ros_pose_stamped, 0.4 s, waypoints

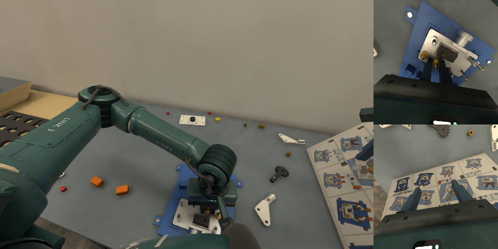R 443 -342 165, 1 1 -100, 100 -5 1, 76. L 295 20 30, -1 0 -100, -26 97 1, 18. Base. Head 17 40. Camera 110 25 487, 73 22 -64, 29 -96 0
right_pose: {position: {x: 0.4431, y: -0.3422, z: 0.1654}, orientation: {x: -0.725, y: -0.689, z: -0.005, w: 0.001}}
right_gripper: {position: 0.0760}
left_pose: {position: {x: 0.2954, y: 0.0199, z: 0.0295}, orientation: {x: 0.129, y: -0.992, z: -0.003, w: 0.002}}
left_gripper: {position: 0.0176}
base: {forward: 0.0000, left: 0.0000, turn_left: 0.000}
head: {pan: 0.296, tilt: 0.701}

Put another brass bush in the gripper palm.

right_pose: {position: {x: 0.5278, y: -0.2907, z: 0.1504}, orientation: {x: -0.816, y: -0.575, z: -0.050, w: -0.030}}
right_gripper: {position: 0.0279}
left_pose: {position: {x: 0.3005, y: 0.0289, z: 0.0912}, orientation: {x: 0.133, y: -0.991, z: -0.003, w: 0.002}}
left_gripper: {position: 0.0276}
base: {forward: 0.0000, left: 0.0003, turn_left: 0.000}
head: {pan: 0.294, tilt: 0.701}
